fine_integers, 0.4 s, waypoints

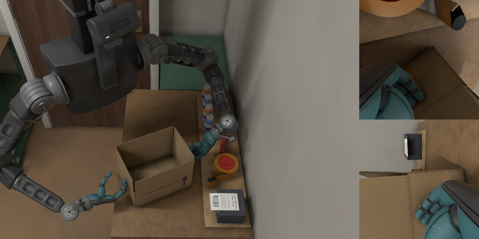R 304 -111 116, -41 80 44, 66 59 -47, 51, tips 15 13 124, 21 80 125, 6 78 126, -12 81 122. L 376 202 128, -15 -98 16, 1 16 99, 49, tips 15 -13 124, 21 -77 125, 4 -78 126, -12 -81 121. Base. Camera 1047 -412 1398, -50 42 -76, 59 80 5
30449,-11070,11611,-8312,-7648,-4918,5061,1509,1319,12441,2118,7965,12490,603,7796,12613,-1235,8123,12172,37633,20208,12781,14073,-1118,-1161,4921,1497,-1338,12406,2121,-7733,12533,402,-7785,12560,-1236,-8069,12147,0,0,0

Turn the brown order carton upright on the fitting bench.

29979,-13148,11544,-8229,-7760,-4853,5726,1495,1340,12438,2121,8021,12514,398,9124,12646,-1240,8163,12170,37698,21527,12750,13891,-1141,-1223,5565,1504,-1348,12408,2134,-8325,12575,402,-8585,12660,-1234,-8086,12149,-16,-20,0
